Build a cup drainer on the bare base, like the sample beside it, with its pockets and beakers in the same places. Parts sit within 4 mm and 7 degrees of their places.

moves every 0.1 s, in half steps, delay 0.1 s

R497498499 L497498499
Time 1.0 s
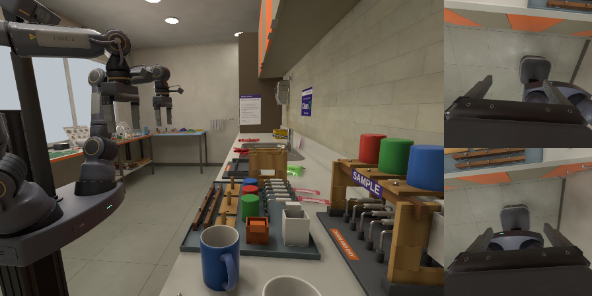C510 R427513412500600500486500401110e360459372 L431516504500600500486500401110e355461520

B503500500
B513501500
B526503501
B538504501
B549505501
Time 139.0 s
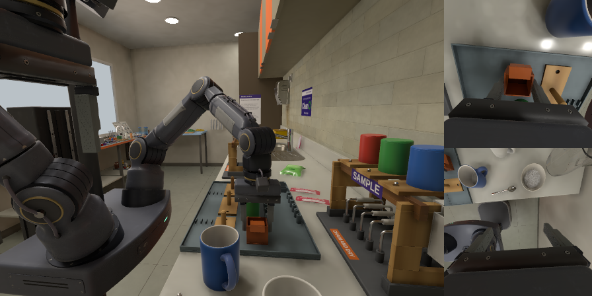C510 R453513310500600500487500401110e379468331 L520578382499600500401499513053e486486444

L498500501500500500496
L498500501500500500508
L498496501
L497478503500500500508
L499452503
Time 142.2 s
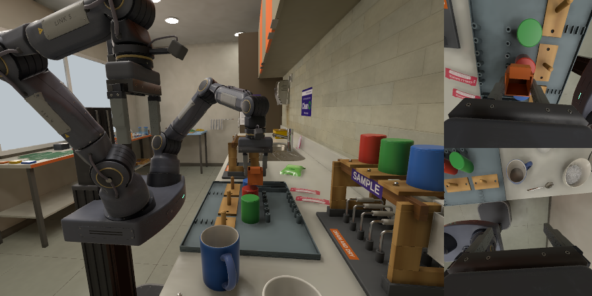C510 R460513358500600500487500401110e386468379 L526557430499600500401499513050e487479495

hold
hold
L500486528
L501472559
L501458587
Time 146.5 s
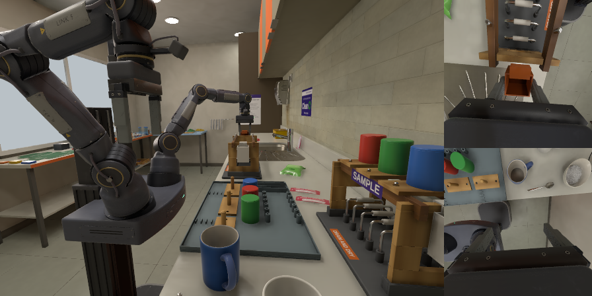C510 R460513359500600500487500401110e386468379 L535543591499600500401499513050e467478554

L497498497
hold
hold
L497502493500502500500
L496508484
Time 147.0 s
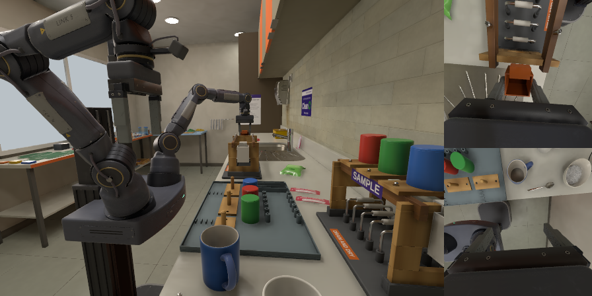C510 R460513359500600500487500401110e386468379 L535543590499600500401499513050e467477554

L495512482
L496512484
L496514491
L497516497
L496512501
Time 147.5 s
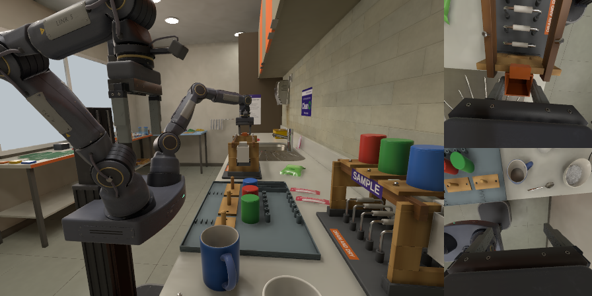C510 R460513359500600500487500401110e386468379 L535546587499600500401499514050e466476553

L498504501
hold
hold
L498506501
L498514501500500500522
L498512501
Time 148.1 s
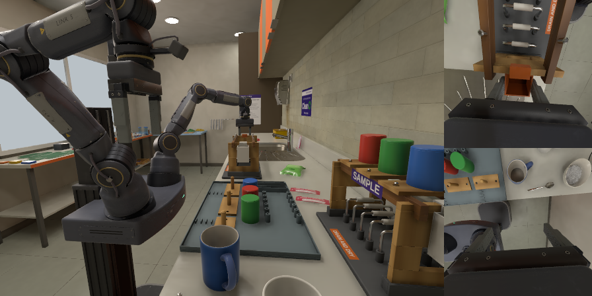C510 R460513359500600500487500401110e386468379 L535549588499600500401499514050e466477554

hold
hold
hold
hold
hold
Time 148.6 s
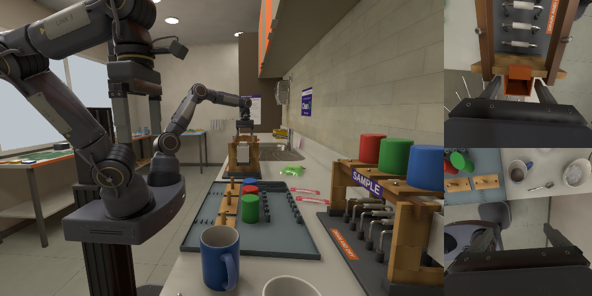C510 R460513359500600500487500401110e386468379 L535550588499600500401499514072e466477554

hold
L497470499
L498440501
L498410501
L496400495500498500497
L490416468500490500500
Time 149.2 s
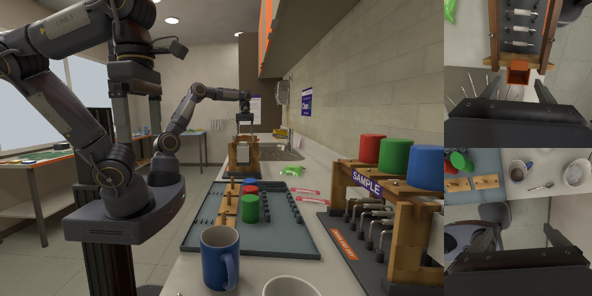C510 R460513359500600500487500401110e386468379 L535534588499600500401499513072e466476552

L484444435500480500500
L478476408500470500500
L475494394500466500497
L473504390500464500500
L475506390498464501497
